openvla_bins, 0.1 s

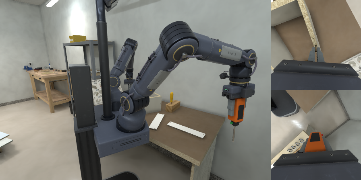R 431 94 586, 9 96 25, 97 -14 17, 42. L -56 8 1416, 1 96 28, -100 1 1, 6. Base. Camera 597, -1 -96 -27

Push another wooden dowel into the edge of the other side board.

128 128 128 128 128 128 74 128 132 129 128 128 128 0 128 128 128
